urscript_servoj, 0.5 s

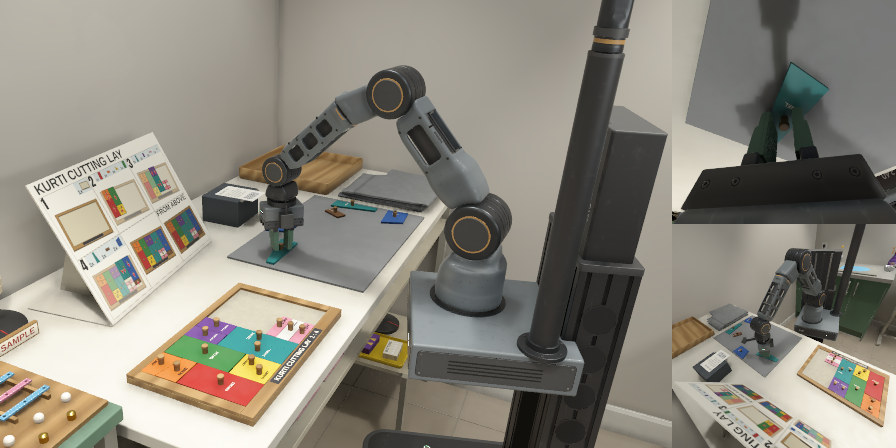R joints 22 33 101 0 46 -139, 493 -172 30, 0 1 -100, -89 -46 0, 22. Torso joints 424. Base. Camera 255 1140 651, 7 -92 -39, -99 -10 5
servoj([0.3799, 0.5833, 1.7697, 0.0053, 0.7951, -2.4319])
rq_move(196)
set_torso([0.424])
set_base([0.000, 0.000, 0.0000])

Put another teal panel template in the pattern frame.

servoj([0.3802, 0.5794, 1.7692, 0.0054, 0.7996, -2.4321])
rq_move(255)
